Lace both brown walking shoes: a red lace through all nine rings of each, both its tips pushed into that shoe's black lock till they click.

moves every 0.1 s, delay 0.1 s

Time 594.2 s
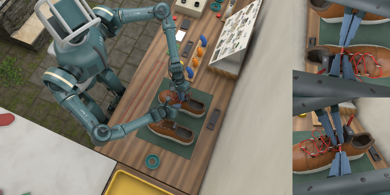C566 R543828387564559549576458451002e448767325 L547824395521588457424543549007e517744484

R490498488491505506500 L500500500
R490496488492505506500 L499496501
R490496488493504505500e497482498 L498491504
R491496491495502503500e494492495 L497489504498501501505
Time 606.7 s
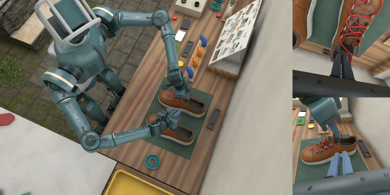C566 R540809371557553563582472450008e437769317 L554813393540591488526502597004e516744471

hold
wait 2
L500498500500500500510
L500499500500500500506
hold
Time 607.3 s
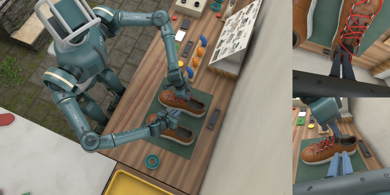C566 R540809371557553563582472450008e436769317 L554812393540591487526502597010e516744471

hold
R500500500500500500505 L497500501500500500503
L491497503
R498497498 L485491504
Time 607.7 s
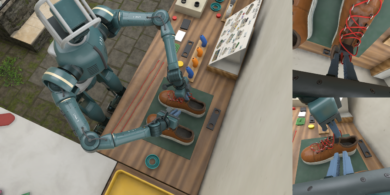C566 R539809371557553563582472450013e436769317 L552812394540591487526502597013e516743471

R494493493 L479485506
R490492489 L477485507500499500500
R487495488 L479492510500498501500
R485499488499500501500 L483498515499496502500
